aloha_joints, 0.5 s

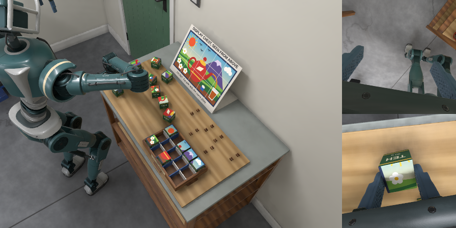R joints 96 57 -116 131 -102 72 -91, 326 -207 862, 0 0 -100, 23 97 0, 47. L joints -19 129 24 102 126 -83 24, 414 358 1104, 0 0 -100, 0 -100 0, 110. Torso joints 381. Base. Camera -322 -1051 2011, 48 35 -81, 59 -81 0
[-0.339, 2.249, 0.414, 1.774, 2.193, -1.442, 0.421, 1.00, 1.673, 0.987, -2.022, 2.287, -1.776, 1.256, -1.592, 0.43, 0.381, 0.000, 0.000, 0.000]

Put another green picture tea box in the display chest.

[-0.339, 2.249, 0.415, 1.774, 2.193, -1.442, 0.421, 1.00, 1.833, 1.169, -1.918, 2.370, -1.581, 1.436, -1.428, 0.39, 0.381, 0.000, 0.000, 0.000]
